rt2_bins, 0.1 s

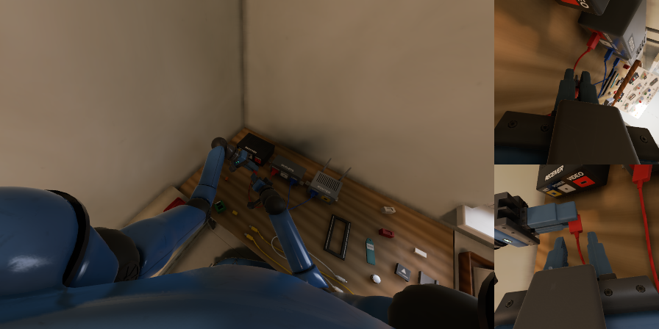R 526 31 94, 78 38 -50, -3 -77 -64, 31. L 588 45 83, -4 -77 -64, -3 -64 77, 10. Base. Camera 103 11 789, 58 9 -81, 15 -99 0

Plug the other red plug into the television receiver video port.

0 132 130 125 128 128 128 171 128 128 128 128 128 128 255 128 128 128
